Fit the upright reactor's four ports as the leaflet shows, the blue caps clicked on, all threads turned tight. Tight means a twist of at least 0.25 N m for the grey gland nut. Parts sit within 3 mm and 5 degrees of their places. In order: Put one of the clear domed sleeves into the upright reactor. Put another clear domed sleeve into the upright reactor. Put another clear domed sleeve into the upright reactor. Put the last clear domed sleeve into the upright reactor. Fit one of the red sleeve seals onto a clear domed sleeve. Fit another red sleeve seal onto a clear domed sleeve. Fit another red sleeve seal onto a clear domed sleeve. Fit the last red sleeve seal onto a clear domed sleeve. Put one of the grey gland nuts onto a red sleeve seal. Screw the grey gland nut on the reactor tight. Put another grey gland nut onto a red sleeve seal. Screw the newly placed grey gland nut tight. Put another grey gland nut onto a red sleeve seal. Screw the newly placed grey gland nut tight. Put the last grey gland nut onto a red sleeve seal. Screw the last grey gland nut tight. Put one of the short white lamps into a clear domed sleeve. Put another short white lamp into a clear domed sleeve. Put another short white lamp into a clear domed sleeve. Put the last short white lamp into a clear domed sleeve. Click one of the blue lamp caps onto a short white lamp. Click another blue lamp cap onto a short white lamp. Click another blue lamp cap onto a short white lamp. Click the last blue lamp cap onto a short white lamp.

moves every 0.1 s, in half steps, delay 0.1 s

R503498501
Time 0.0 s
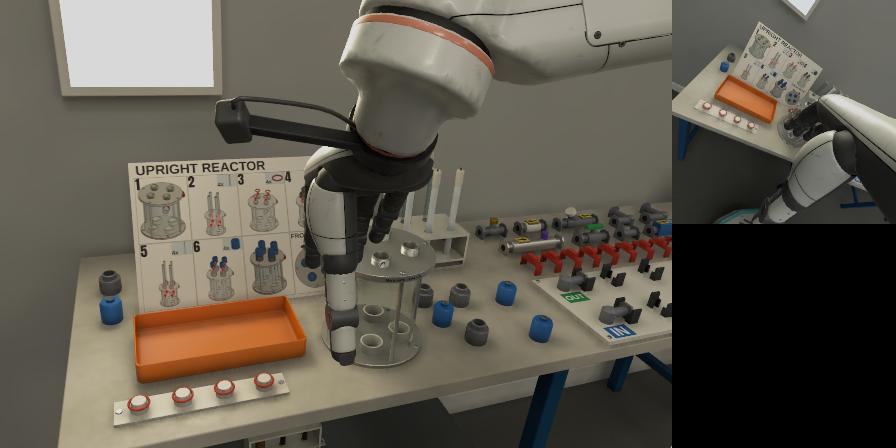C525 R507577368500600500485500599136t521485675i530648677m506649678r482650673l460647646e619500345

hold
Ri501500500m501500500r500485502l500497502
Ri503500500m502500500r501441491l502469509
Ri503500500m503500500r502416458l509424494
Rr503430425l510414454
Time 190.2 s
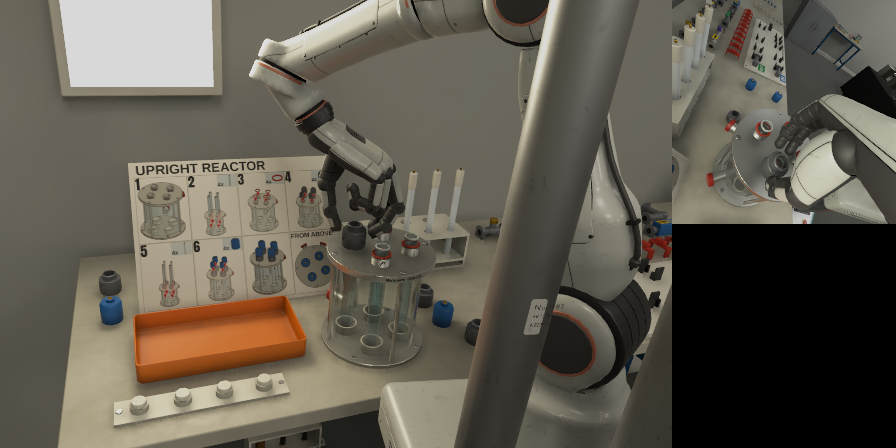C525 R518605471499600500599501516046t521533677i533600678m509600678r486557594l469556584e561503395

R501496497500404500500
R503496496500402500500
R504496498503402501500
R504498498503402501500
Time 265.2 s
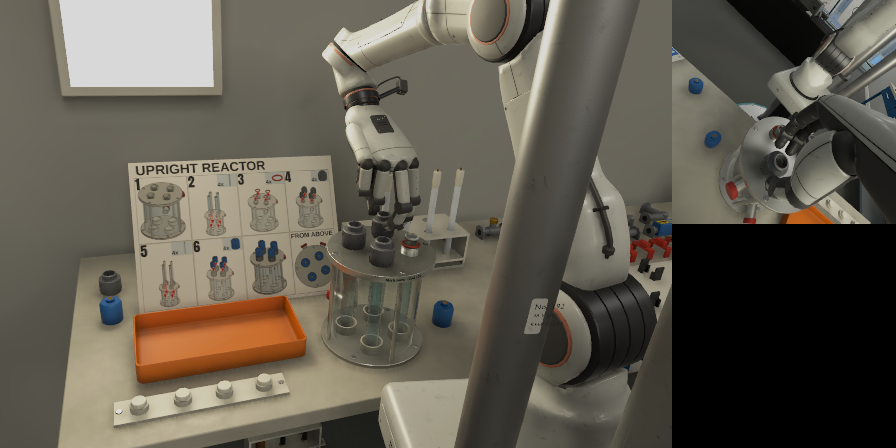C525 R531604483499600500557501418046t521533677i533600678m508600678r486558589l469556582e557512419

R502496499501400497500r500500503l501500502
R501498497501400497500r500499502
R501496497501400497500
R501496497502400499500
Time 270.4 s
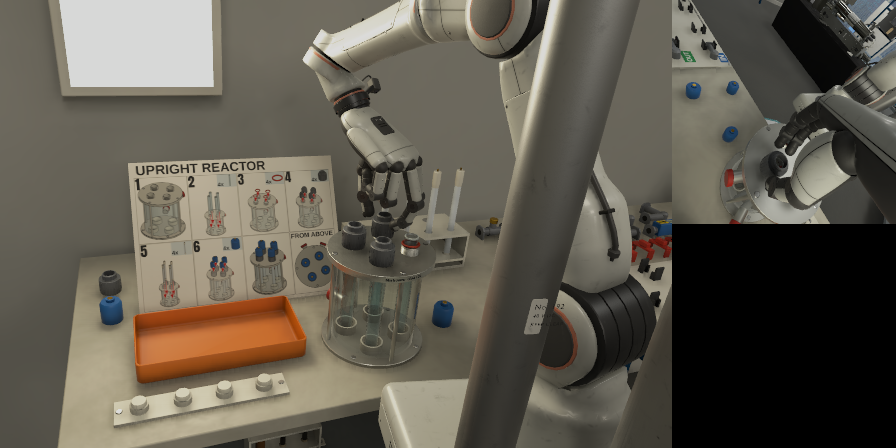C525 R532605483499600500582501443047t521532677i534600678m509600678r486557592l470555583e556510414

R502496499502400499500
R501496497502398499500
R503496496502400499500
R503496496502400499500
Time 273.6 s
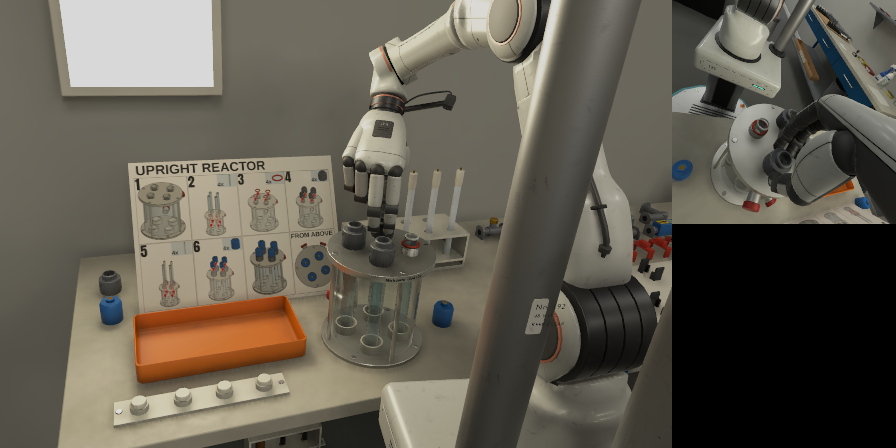C525 R531608483501600499480499402032t520540676i534594678m509593678r486560579l469560572e564513424

Rt505526492i498485496m499488496
Rt502511498i499494499m500495499r500501500
R504500498501502502500t499500500i500501500m500501500r501500500
R504500498501504502500t499499500i500501500
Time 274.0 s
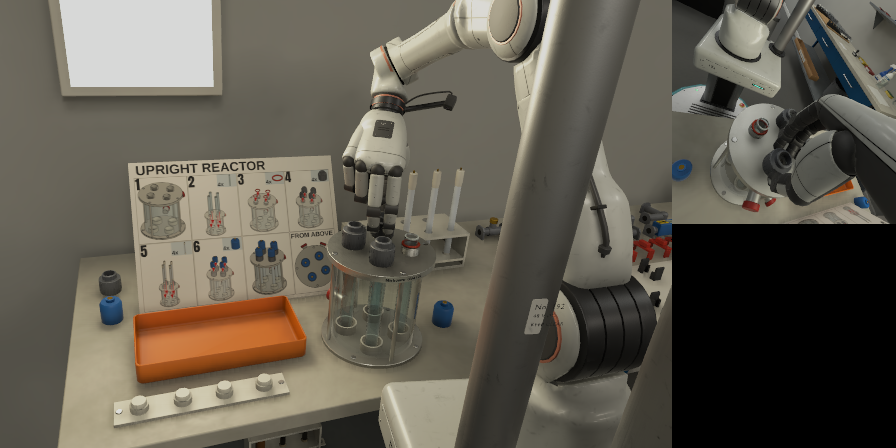C525 R531607483500600500480500402033t521540676i534595678m509593678r485561580l469560572e564513423

R504502498500504500500t500499500i500502500m500502500
Rt500498500i500502500m500502500
R502498499500502500500t501496500i500504500m500504500r499499500
R503488496500490500500t501494500m500505500r499498506l500500504
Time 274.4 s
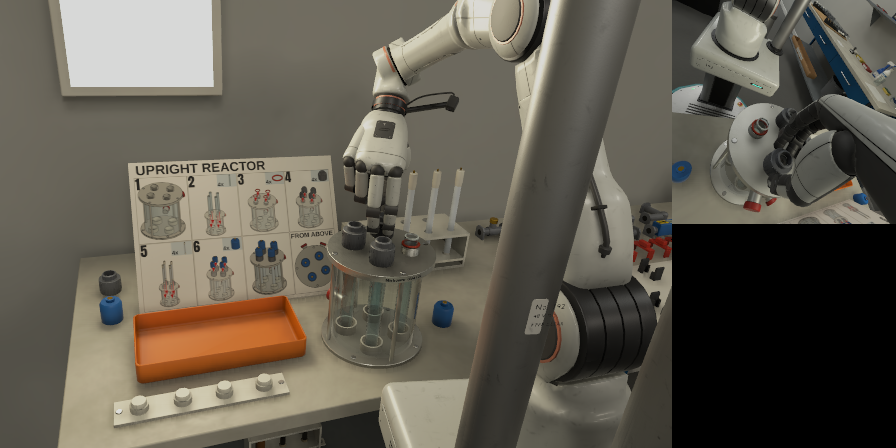C525 R532608483500600499477499403039t520537677i534597678m509596678r486560580l469560572e564513423

R502476495500472500500t501496500m500503500r500498505l501497507
R500480496502442499500t501499500r500498510l501497509
R501492497502416499500l500498505
R499498498499402498500r500499506
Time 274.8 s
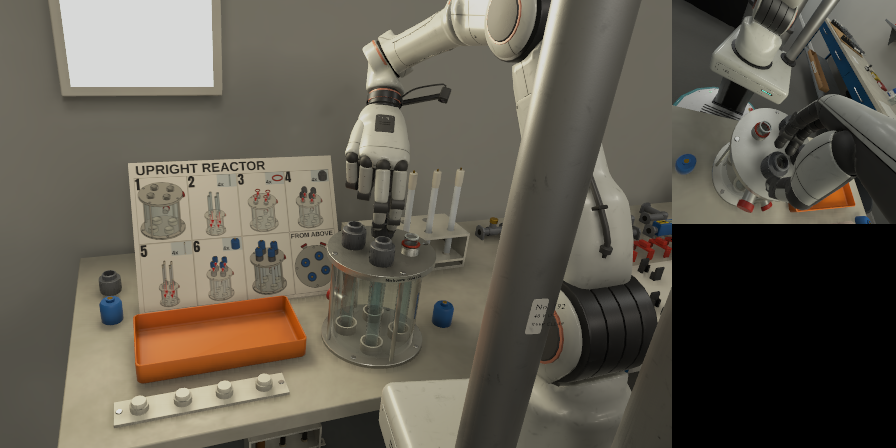C525 R532605483500600500500500400047t521532677i534600678m509600678r486558586l469557579e562513423

R499498498499400498500r500500503l500500502
R499498498499398498500r500500503
R501498497501398497500
R502496499501400497500l501499501
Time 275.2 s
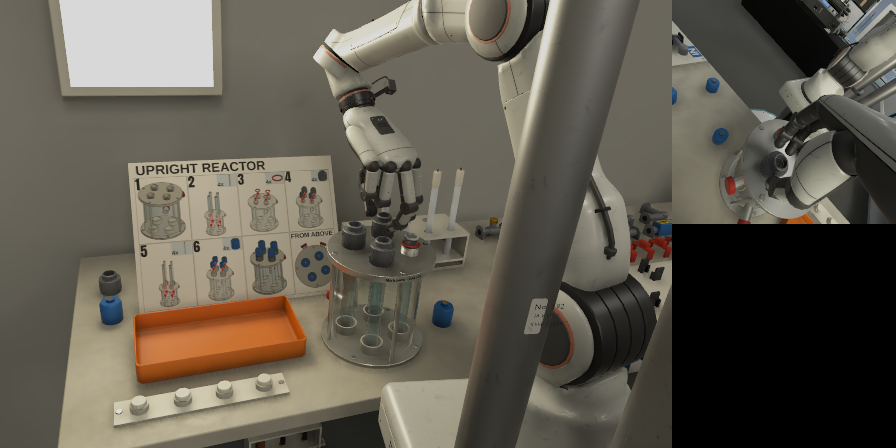C525 R532605483499600500575501434046t521533677i534600678m509600678r486557593l469557583e556510415

R501496497501400497500l501499501
R501496497502400499500l501499501
R501496497502402499500
R501496497502400499500
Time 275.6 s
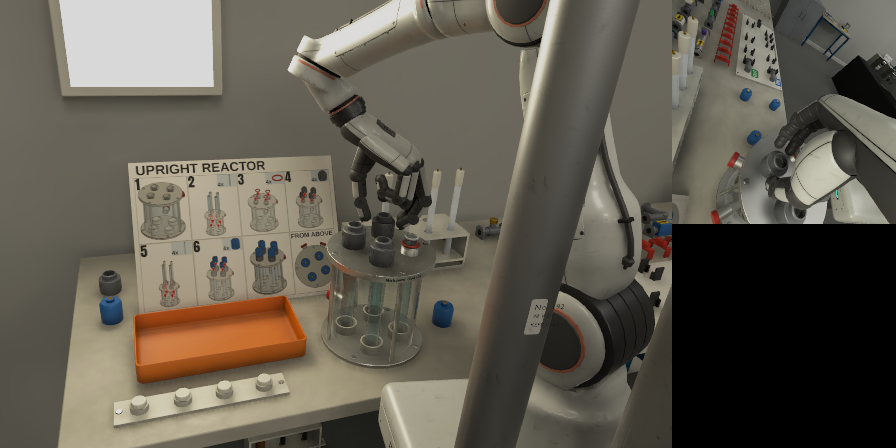C525 R532605482499600499600501505046t521533677i534600678m509600678r486557594l470555584e562504399

R501496497502398499500
R503496496503400501500
R503498496503402501500
R503508496503420501500
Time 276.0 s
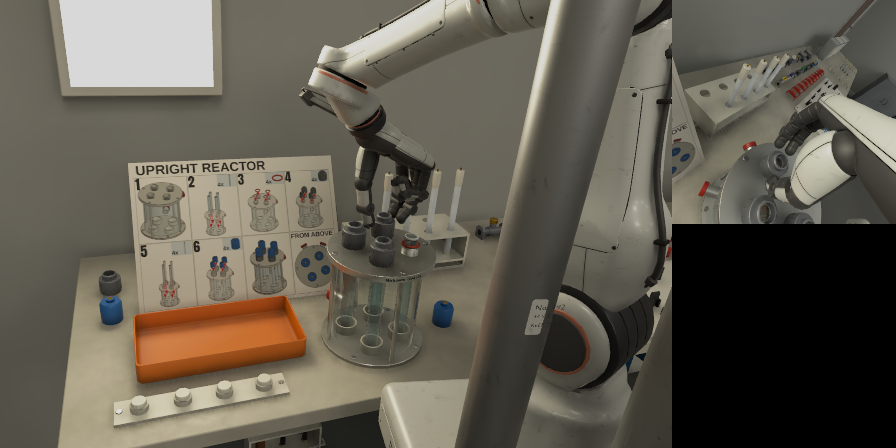C525 R532605482500600499568501573046t521533677i534600678m509600678r486557594l470555584e577500381

R501518497503448501500t500502500i500497500m500498500
R500516500501474502500t500505500i500494500m500495500
R502506499501494502500t500505500i500494500m500495500
Rt500505500i500494500m500495500
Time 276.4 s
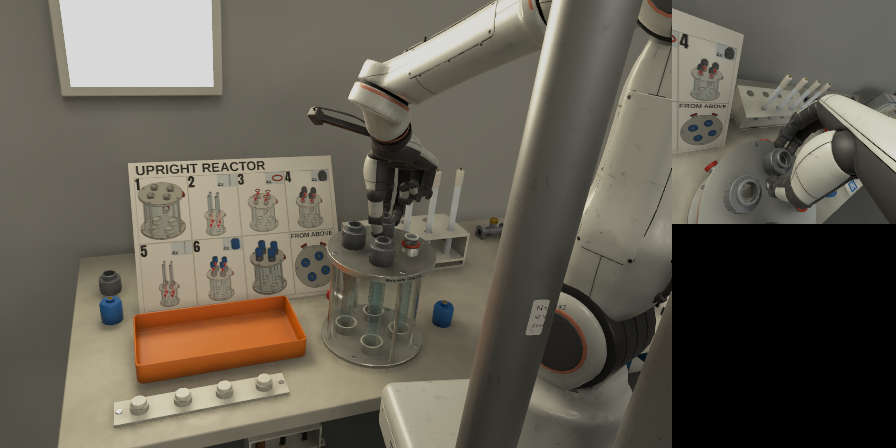C525 R532608482501600499540501592042t521535677i534597678m509598678r486557594l470555584e581500376

R502498499501504502500t500504500i500499500m500500499
R500498500501510502500t500499500i499497499m500499499
R500500500500518500500t501509498i499493498m500494498r500500498l500500499
R502500499500546500500t502520494i498487496m500488496r500500496l500501497
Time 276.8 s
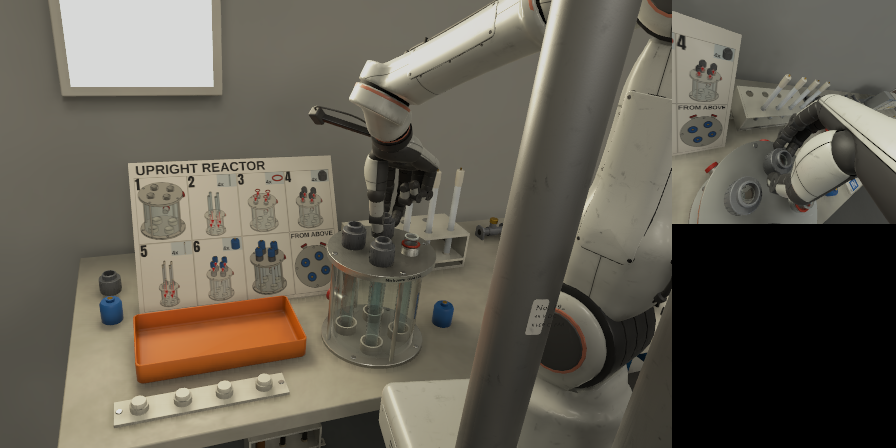C525 R532608482499600500546500589037t521538677i534595679m509596678r486557594l470555584e580500378

R502500499500578500500t503531490i498483495m499484494r500500496l501501496
R500500500499598498500i497483495m499486495r500500496l501501496
R500498500497604499500r500500496l501501497
R502500499497606499500m500486495r500500496l501501497
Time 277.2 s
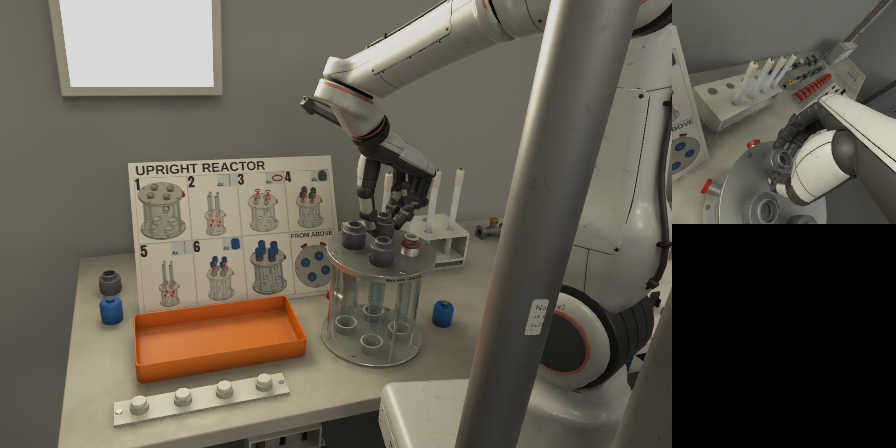C525 R532608482499600501588500547032t521540676i534593678m508594677r486557589l470557580e566502394

R503500501497606499500r500501496l500501497
R502500499498606501500r500501496l500501497
R502500499498606501500
R504500498498604501500r499501496l500501497
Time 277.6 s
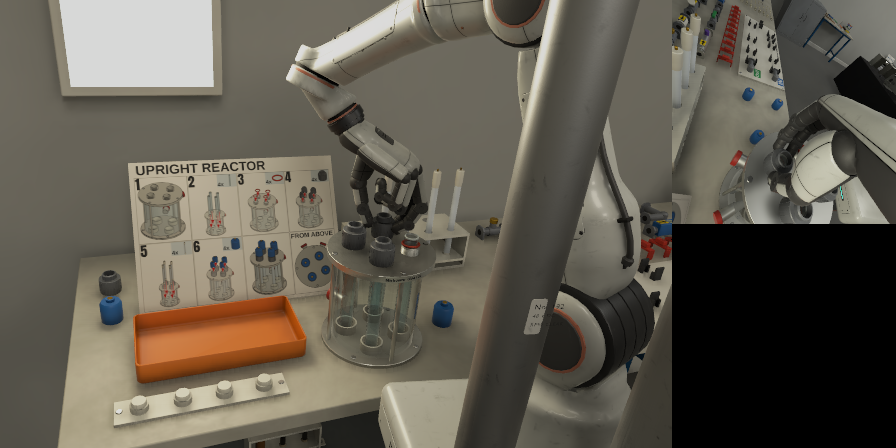C525 R531608483500600501595500468032t521540676i534593678m509594677r486558584l470558576e556509412

R504500498498606501500
R504500498499604503500
R504500498499602503500r500502498l500501498
R504500498500604504500
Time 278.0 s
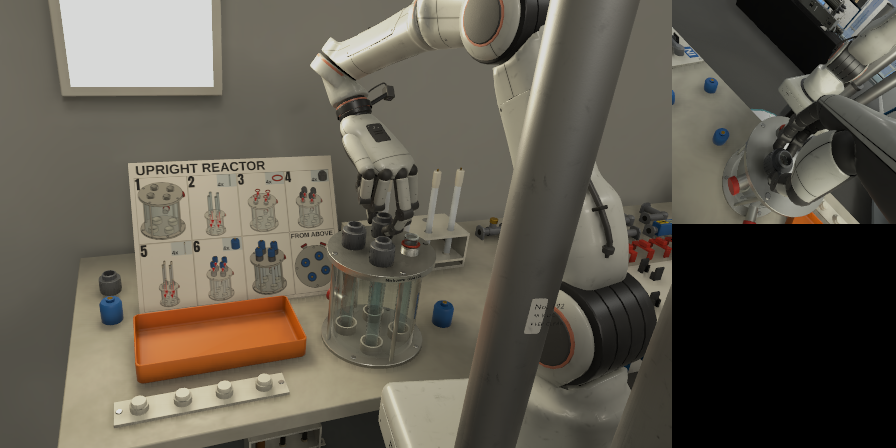C525 R531608483501600501541500409032t521540676i534593678m509594677r486558581l469559573e558514423

R504500498500602504500
R504500498500572504500r499502499
R503500496502528504500
hold
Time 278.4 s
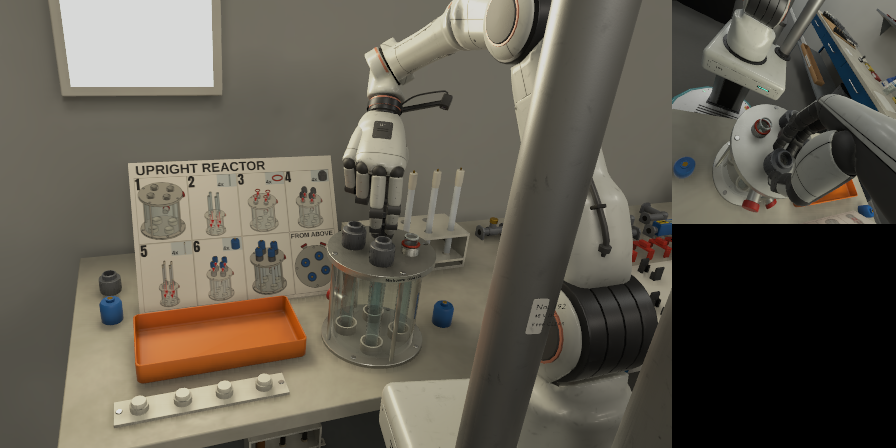C525 R532608483501600499480499402032t520540676i534593678m509594677r486561579l469560572e564513424

R501500497501498502500
hold
Rt503526492i498485496m500488496
R501500497501500502500t501512497i499493498m500494498
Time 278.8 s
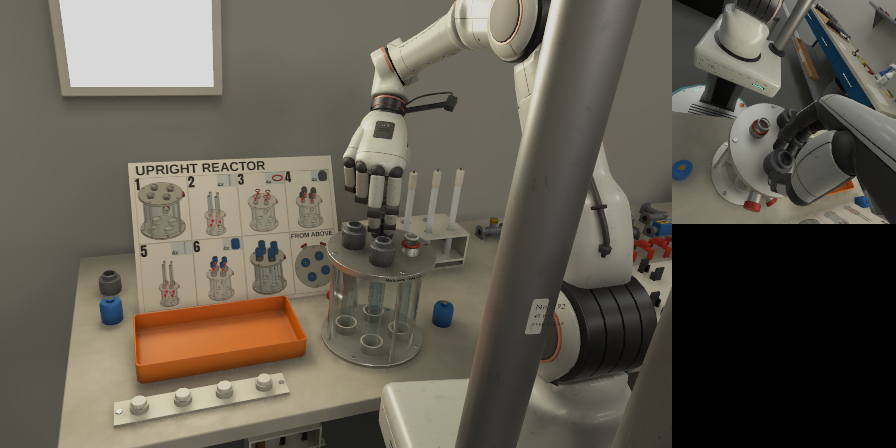C525 R532608483500600499479499402032t521540676i534593678m509594677r485561579l469560572e564513424

Rt500499500i499500500m499500500
R501500497502502499500t500499500i499501500m500501500
Rt500499500i500502500m500502500
R502500499501502502500t500499500i500502500m500502500
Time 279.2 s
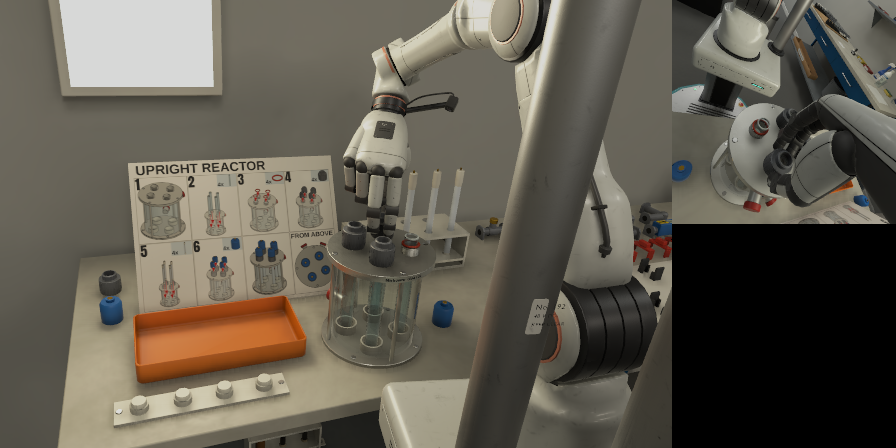C525 R532608483501600500478500403036t521538676i534595678m508595678r485561579l469560572e564513423

R504500498501502502500t500497500i500504500m500504500
R503490496500492500500t500495500i499505500m500504500r500498506l501498505
R503478496500474500500r500498505l501496507
R501478497500446500500t501498500i500501500r501497509l501497509
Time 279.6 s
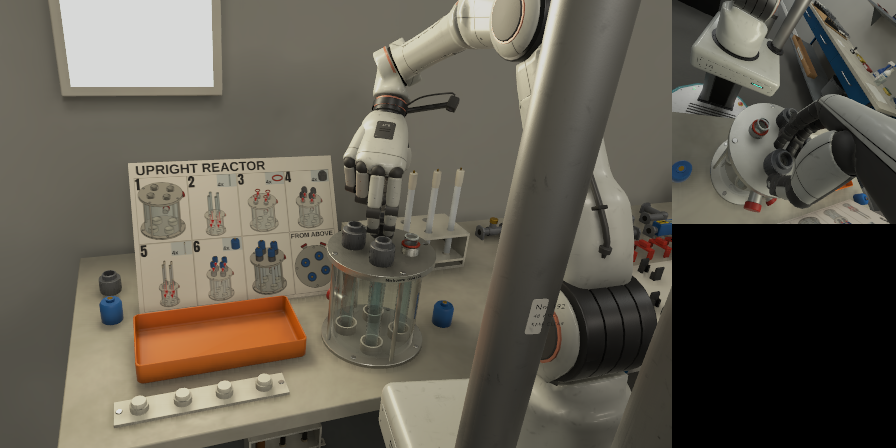C525 R532607483500600500479500402043t521535676i534599678m509599678r485560581l469559573e564513423

R501490497500420500500r501500505l500500505
R499498498499404498500r500500505l500501504
R499498498501402497500r500500503l500500502
R501498497501400497500r499500503
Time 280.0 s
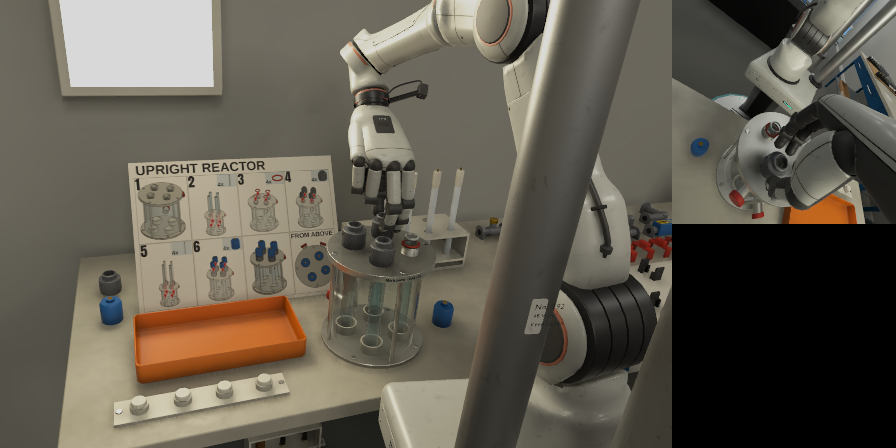C525 R532605483498600500542501409046t521533676i534600678m509600678r486559590l469557582e557513420

R501498497501402497500r500499502l501499501
R502498499501402497500r500499502l501499501
R502496499501400497500r500499502l501499501
R501496497501400497500l501499501
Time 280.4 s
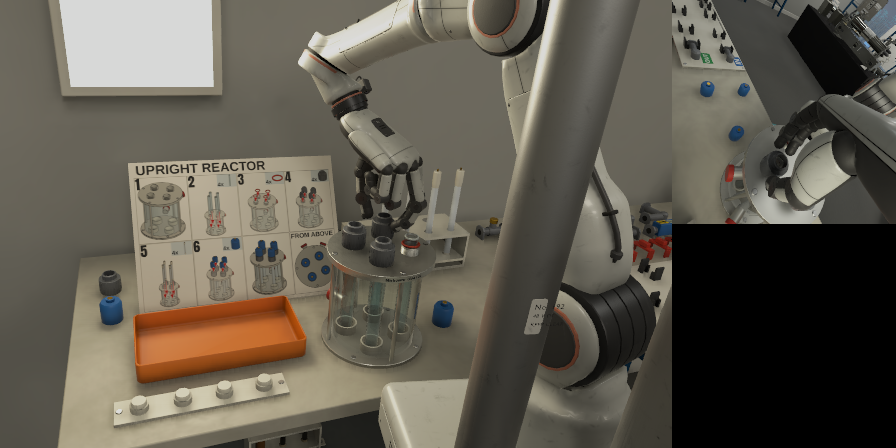C525 R532605483499600500589501454046t521533676i534600678m509600678r486558592l469556583e556509412

R501496497502402499500
R503496496502402499500
R503496496502402499500
R501496497503404501500
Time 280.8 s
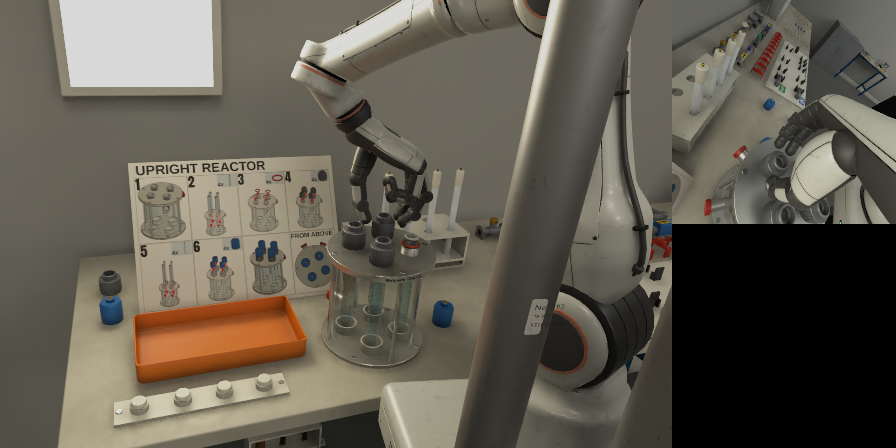C525 R532605482500600499596501528046t521533676i534600678m509600678r486557594l470555585e564503396

R501496497503404501500
R504498498503402501500
R504498498503402501500
R503496496503418501500
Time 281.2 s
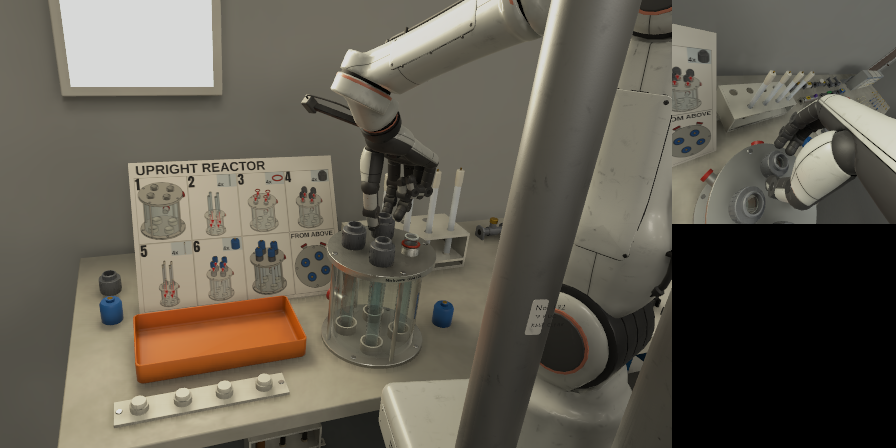C525 R532605482501600499543501590046t521533676i534600678m509600678r486557594l470555585e582500374

R503496496502438504500
R502498499502452504500
R503498501503454501500
R503504501503454501500
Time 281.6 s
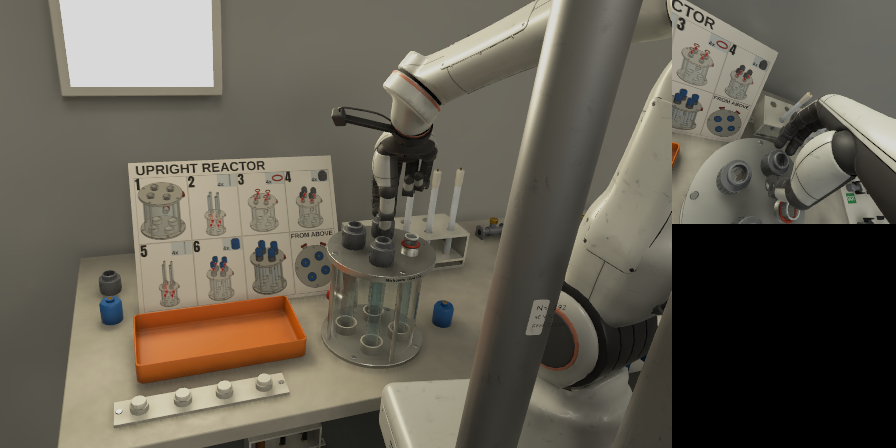C525 R532605482501600499498501600046t521533676i534600678m509600678r486557594l470555585e585501367

R503516501501458502500
R503516501502472504500t500504500i500494500m500496500
R503508501
R502500499501502502500t500504500i500494500m500496500
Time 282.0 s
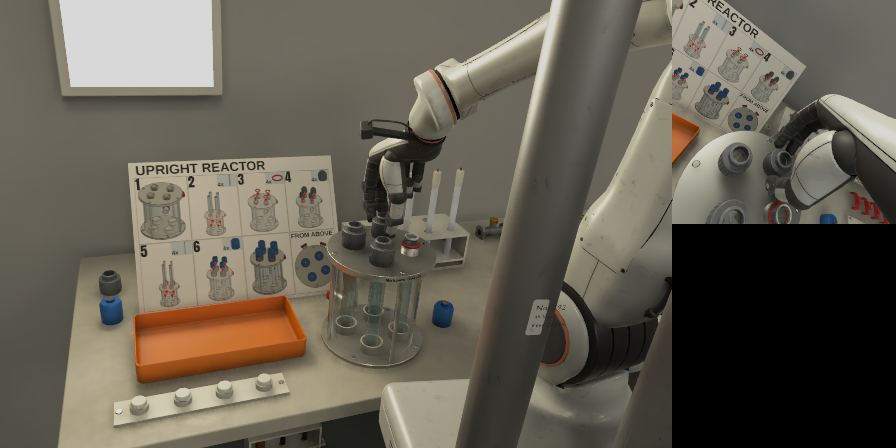C525 R532608482501600500472501596044t521534676i534599678m509599678r486557594l470555585e584501366

Rt500503500i500499499m500496500
R502500499500506500500t500503500m500496500
R502500499500512500500t500503500i499500500m500501500
R502500499500522500500t500506499i499495500m500497499r500500499
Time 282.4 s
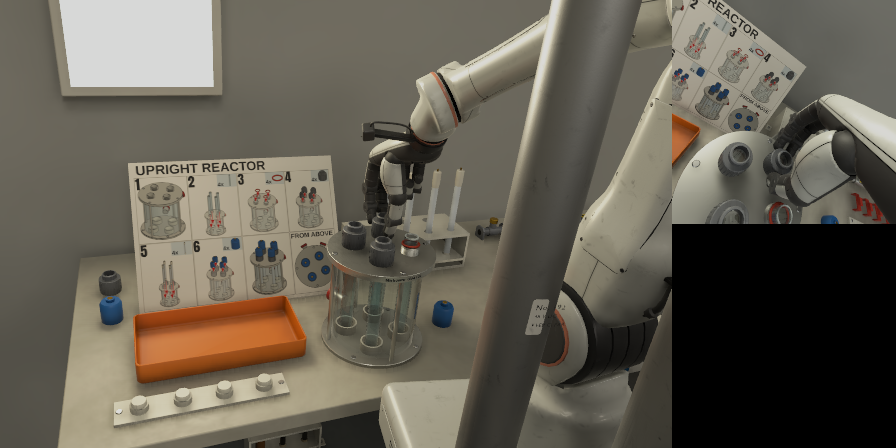C525 R532608482500600500476500597036t522538676i534595678m509595678r486557594l470555585e584501366

R501500497500532500500t502520494i498488497m500490496r500501496l500501497
R500500500500538500500t504533489i497481494m500482493r500500496l501500496
R500500500500542500500t504536487i497479493m499481492r500500496l501501496
R500498500499544498500i497479494r500500496l501501496
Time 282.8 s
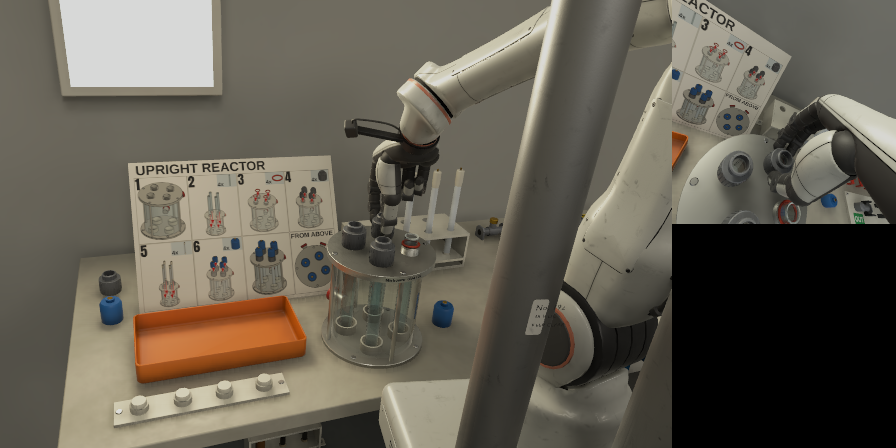C525 R532608482499600500501500600032t521541676i534594678m509594677r486557590l470556581e585501369

R500498500499558498500m499482493r500500496
R500498500500574500500r500501496l500501497
R500498500499584498500t504536487r500501496l500501497
R500498500499590498500
